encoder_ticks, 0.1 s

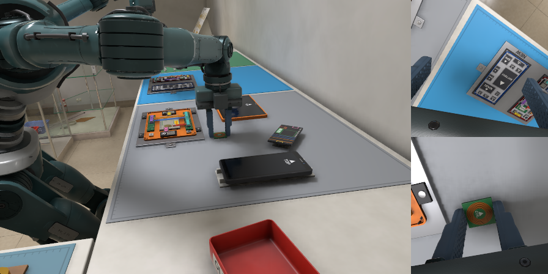R joints 93 64 -102 105 -91 80 -29, 441 -318 864, 0 0 -100, 94 -35 0, 33. L joints 110 34 -83 104 -69 103 -106, 402 111 1078, 0 0 -100, 0 100 0, 110. Torso joints 346. Base. Camera 98 -934 1179, 40 82 -42, 89 -46 -6
3104,2772,882,3239,1013,2958,1721,33,3295,2434,1101,3235,1258,3216,840,110,346,0,0,2048

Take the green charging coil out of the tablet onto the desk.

3104,2772,882,3239,1013,2958,1722,43,3295,2434,1101,3235,1258,3216,840,110,346,0,0,2048
